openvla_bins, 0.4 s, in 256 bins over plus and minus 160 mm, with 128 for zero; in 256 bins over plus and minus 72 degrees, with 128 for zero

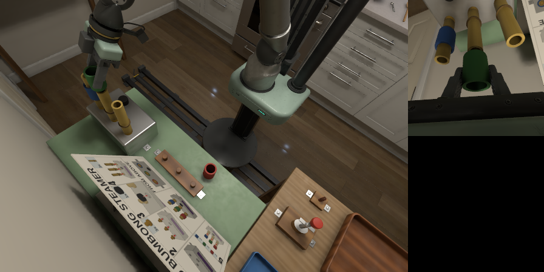R -289 -154 541, -51 63 58, 55 76 -35, 42. Camera 713, 11 -48 -87

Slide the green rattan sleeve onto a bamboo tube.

127 136 141 128 128 128 74
